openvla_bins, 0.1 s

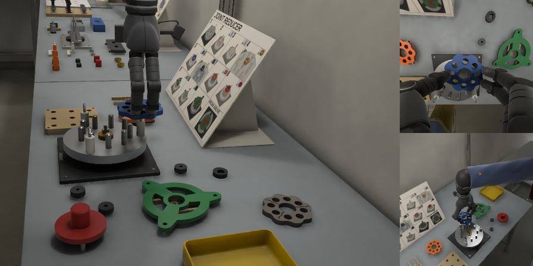R -122 -66 869, -7 91 41, 25 41 -88, 65, tips 0 -45 171, 15 43 172, -15 43 172. Base. Camera 450, 8 -91 -41

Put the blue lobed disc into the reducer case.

113 128 130 129 125 126 84 128 128 128 128 128 128 128 128 128 128 128 128
